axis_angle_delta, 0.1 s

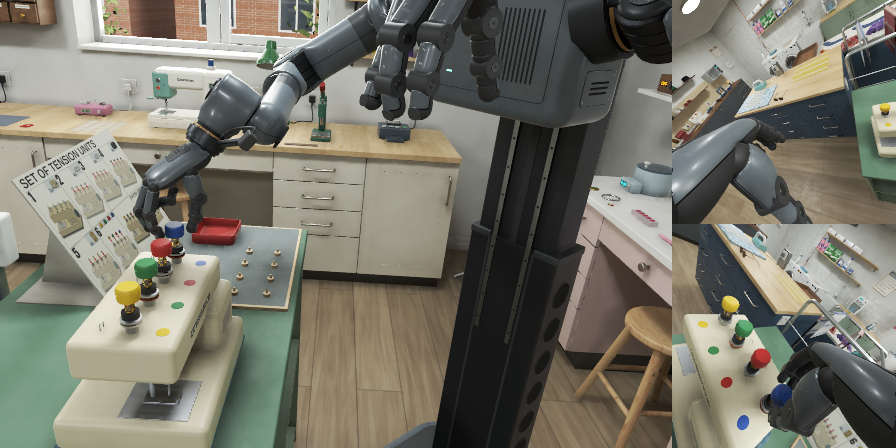R 577 -226 249, 0 1 -100, 98 -18 0, 35, tips 16 21 124, 26 73 124, 6 73 125, -13 40 66. L 548 258 542, 0 0 -100, -100 0 0, 96, tips 17 13 122, 29 -106 123, 6 -107 125, -18 -107 121. Camera 858 515 597, -59 -70 -40, -78 62 6

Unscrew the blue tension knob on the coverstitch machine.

right position: 0.1 0.0 0.0; rotation: -0.02 0.00 -1.00 28.5; gripper: 3.5; thumb: 0.0 0.0 0.0; middle: 0.0 0.0 0.0; ring: 0.0 0.0 -0.1
left position: 0.1 0.0 0.0; rotation: -0.19 0.06 0.98 0.1
